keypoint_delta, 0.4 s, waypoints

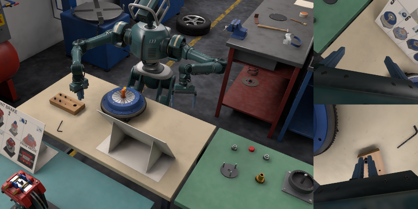R -417 1152 1446, 0 100 -1, -61 0 -79, 12. L 204 1059 1294, 0 91 -42, -100 0 -1, 110. Base. Camera 1277, 3 63 77, 100 -5 0

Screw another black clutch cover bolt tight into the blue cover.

R621500459500500485501500519 L500500500 B500500500
